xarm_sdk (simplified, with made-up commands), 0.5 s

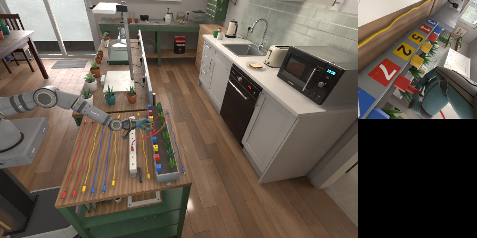R 778 -1 907, 85 -41 -32, 44 90 3, 1, tips 13 29 90, 15 48 92, 5 38 53. Base. Camera 696 -763 1595, 22 75 -63, 97 -24 6
arm.set_servo_cartesian([778.0, -1.5, 907.2, 175.2, 71.4, 149.1])
arm.set_gripper_position(11)
arm.move_thumb(13.2, 29.2, 90.0)
arm.move_index(15.4, 48.0, 92.2)
arm.move_middle(5.5, 37.7, 52.8)
base.move(0.0, 0.0, 0.0)

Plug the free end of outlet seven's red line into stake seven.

arm.set_servo_cartesian([778.7, -1.5, 908.2, 175.7, 71.4, 149.6])
arm.set_gripper_position(0)
arm.move_thumb(14.4, 31.5, 88.8)
arm.move_index(16.0, 44.8, 90.7)
arm.move_middle(5.5, 37.2, 53.5)
base.move(0.0, -0.2, 0.0)
